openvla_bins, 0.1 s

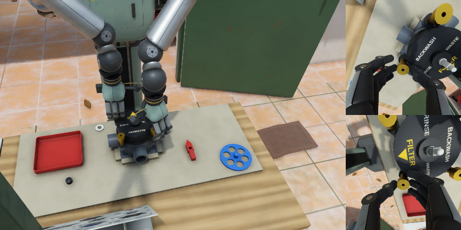R -211 -16 1062, -5 68 74, 13 73 -66, 23, tips 0 -21 145, 23 17 146, 0 19 147, -23 17 146. L -67 50 1008, -4 67 74, -67 -57 48, 23, tips 0 20 145, 23 -29 146, 0 -20 147, -23 -29 147. Base. Camera 930, 4 -68 -73

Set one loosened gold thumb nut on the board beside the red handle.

128 128 128 127 126 128 47 128 127 128 128 130 128 128 130 128 128 130 128 128 128 129 129 111 109 16 128 128 128 128 128 128 128 128 128 128 128 128 128 128 128
